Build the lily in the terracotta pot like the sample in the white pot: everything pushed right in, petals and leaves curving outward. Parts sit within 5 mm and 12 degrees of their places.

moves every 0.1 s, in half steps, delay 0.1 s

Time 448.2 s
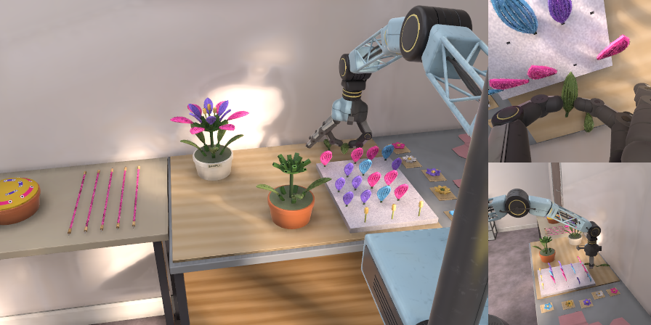C531 R574701607496600501402496521017t500477658i530616664m500517660r470612667e595582505

Rt500502500
R500496500
hold
Rm500498499
R500496500
R496484498496494498500
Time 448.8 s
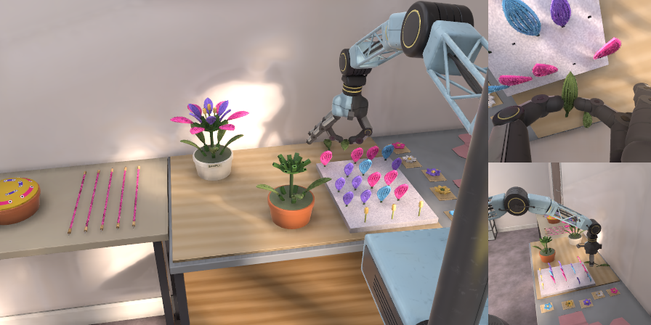C531 R574698607496600500402496521016t500478658i530615664m500517660r470615665e595579504

R490470498490486498500
R476466494483472499500
R465472491478460501500
R456480487479456504500
R448490484482458505500
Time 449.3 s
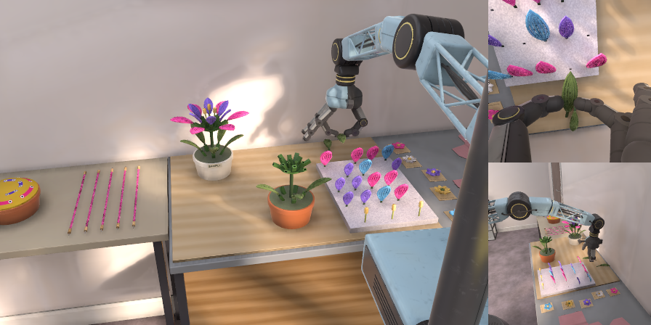C531 R569691605497599487400497499016t500478658i530615664m500517660r470615665e592586505

R445494482484460506500
R435500478485454509500
R422506474490448513500
R415508469495446515500
R419508471502450516500
